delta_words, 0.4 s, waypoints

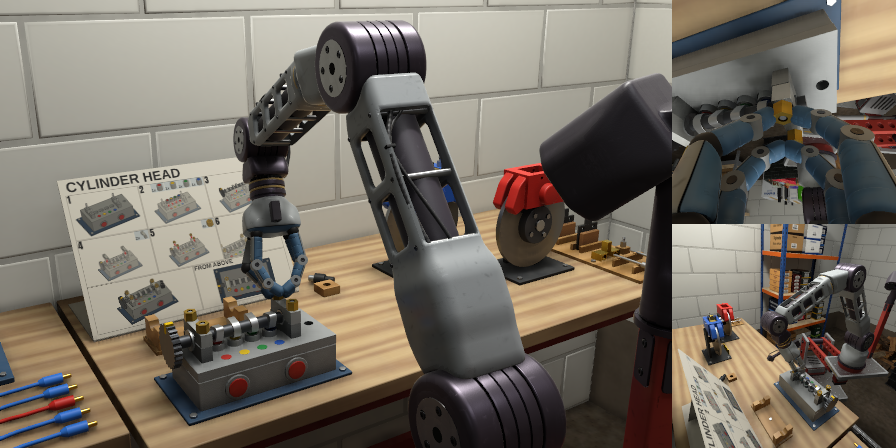R -93 453 1078, 13 88 -46, 96 1 29, 10, tips 18 -13 145, 18 13 145, -18 5 145, -18 -4 145. Base. Camera 591, 0 30 95, 100 1 0

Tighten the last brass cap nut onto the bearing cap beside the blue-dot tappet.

R left 13 away 2 cw 55 close 10t501530481i500456468m500459466r500542464 B500500500
